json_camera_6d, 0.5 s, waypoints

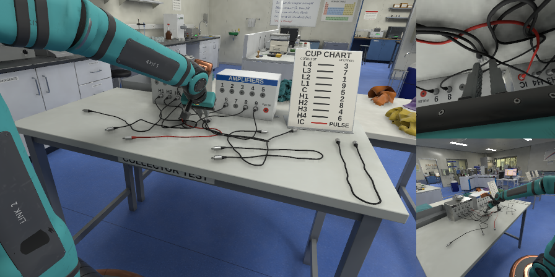R -17 -95 934, 15 39 91, -96 -14 22, 14. Camera 364, 3 -90 -43
{"arm": {"position": [-0.017, -0.095, 0.934], "rotation": [-0.214, 0.910, -0.355, -0.965, -0.140, 0.223], "gripper": 0.014}}

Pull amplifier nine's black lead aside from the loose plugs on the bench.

{"arm": {"position": [-0.014, -0.076, 0.958], "rotation": [-0.213, 0.893, -0.396, -0.967, -0.134, 0.217], "gripper": 0.014}}
